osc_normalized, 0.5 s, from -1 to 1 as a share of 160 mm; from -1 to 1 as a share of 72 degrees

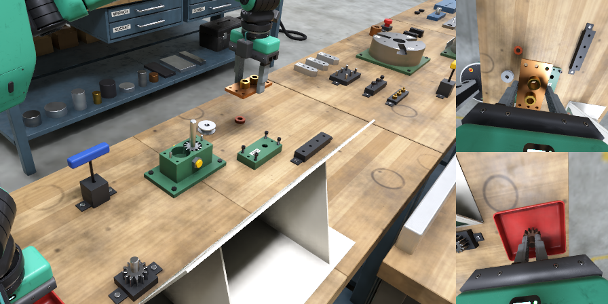R 641 -328 55, 0 0 -100, -23 -97 0, 13. L 649 349 160, 0 -1 -100, 97 -24 0, 58. Camera 985 -468 580, -34 74 -58, 88 46 7

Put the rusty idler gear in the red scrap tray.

[0.001, 0.000, -0.010, 0.000, 0.000, 0.000, 0.34, 0.000, 0.000, 0.000, 0.000, 0.000, 0.000, 0.13]
